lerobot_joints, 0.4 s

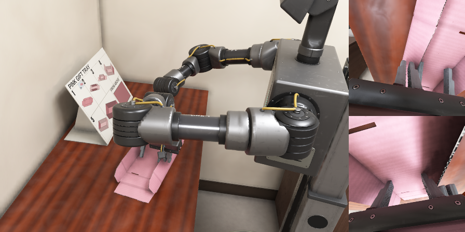R joints 74 17 -98 90 -45 -4 68, 511 26 17, 1 55 -83, -100 2 0, 65. L joints 87 16 -107 108 -60 -6 89, 437 41 44, -3 -24 -97, 100 -2 -3, 6. Torso joints 731. Base. Camera 166 918 830, 23 -81 -54, -95 -31 6
{"right_j1.pos": 74.2, "right_j2.pos": 17.2, "right_j3.pos": -97.8, "right_j4.pos": 89.6, "right_j5.pos": -45.5, "right_j6.pos": -3.5, "right_j7.pos": 67.6, "right_grip.pos": 59, "left_j1.pos": 87.1, "left_j2.pos": 15.6, "left_j3.pos": -107.2, "left_j4.pos": 108.2, "left_j5.pos": -59.6, "left_j6.pos": -6.4, "left_j7.pos": 89.3, "left_grip.pos": 6, "t1.pos": 731.2, "forward.pos": 0.0, "left.pos": 0.0, "turn_left.pos": 0.0}

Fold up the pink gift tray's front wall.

{"right_j1.pos": 74.1, "right_j2.pos": 16.9, "right_j3.pos": -97.9, "right_j4.pos": 89.4, "right_j5.pos": -45.6, "right_j6.pos": -3.8, "right_j7.pos": 67.6, "right_grip.pos": 60, "left_j1.pos": 91.2, "left_j2.pos": 15.3, "left_j3.pos": -110.6, "left_j4.pos": 120.4, "left_j5.pos": -64.7, "left_j6.pos": -10.1, "left_j7.pos": 92.7, "left_grip.pos": 44, "t1.pos": 728.8, "forward.pos": -0.1, "left.pos": 0.0, "turn_left.pos": 0.0}
